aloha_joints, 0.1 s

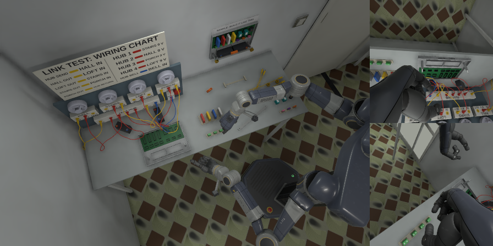R joints -4 83 -80 50 94 -71 -34, 535 122 218, -2 -17 -98, 8 98 -17, 13, tips 17 27 106, 18 67 108, 6 43 74, -10 40 66, -22 39 60. L joints 86 69 -97 104 39 -40 -125, 565 411 240, 97 24 0, -6 25 97, 16, tips 15 -25 125, 15 -69 126, 7 -44 74, -10 -40 66, -21 -39 59. Torso joints 691. Base. Camera 411 607 1474, 25 -25 -93, -76 -65 -3
[1.496, 1.204, -1.695, 1.809, 0.673, -0.693, -2.176, 0.17, 0.015, -0.025, 0.125, 0.015, -0.069, 0.126, 0.007, -0.044, 0.074, -0.010, -0.040, 0.066, -0.021, -0.039, 0.059, -0.073, 1.454, -1.401, 0.869, 1.638, -1.231, -0.599, 0.14, 0.017, 0.027, 0.106, 0.018, 0.067, 0.108, 0.006, 0.043, 0.074, -0.010, 0.040, 0.066, -0.022, 0.039, 0.060, 0.691, 0.000, 0.000, 0.000]

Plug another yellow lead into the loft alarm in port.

[1.463, 1.208, -1.683, 1.782, 0.677, -0.695, -2.171, 0.17, 0.015, -0.025, 0.124, 0.014, -0.068, 0.126, 0.007, -0.043, 0.074, -0.010, -0.040, 0.066, -0.021, -0.039, 0.059, -0.024, 1.443, -1.404, 0.920, 1.621, -1.218, -0.568, 0.12, 0.017, 0.029, 0.106, 0.018, 0.064, 0.107, 0.006, 0.043, 0.074, -0.010, 0.040, 0.065, -0.021, 0.039, 0.059, 0.691, 0.000, 0.000, 0.000]
